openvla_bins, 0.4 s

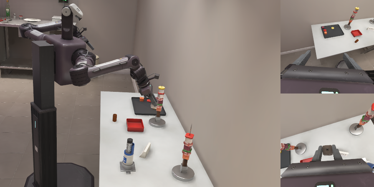R 85 51 1681, 48 79 39, -5 46 -89, 33. L -402 -347 2349, 66 74 13, -21 34 -92, 110. Base. Camera 950, 10 -93 -37

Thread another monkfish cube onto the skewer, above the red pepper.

157 140 56 117 151 128 71 128 128 128 128 128 128 255 128 128 128
